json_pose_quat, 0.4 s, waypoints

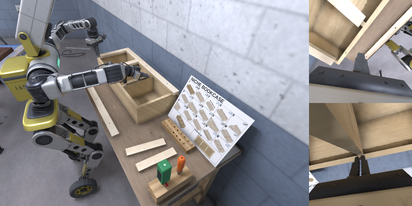R 604 29 161, 86 14 -50, -16 99 0, 6. L 329 297 252, 0 0 -100, -82 -58 0, 0. Base. Camera 267 -936 810, 29 69 -66, 93 -38 1
{"right": {"position": [0.604, 0.029, 0.161], "rotation": [0.500, -0.070, 0.862, 0.041], "gripper": 0.006}, "left": {"position": [0.329, 0.297, 0.252], "rotation": [0.002, -0.888, 0.461, 0.000], "gripper": 0.000}, "base": [0.000, 0.000, 0.000]}

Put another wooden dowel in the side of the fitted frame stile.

{"right": {"position": [0.615, 0.030, 0.156], "rotation": [0.500, -0.069, 0.862, 0.041], "gripper": 0.000}}
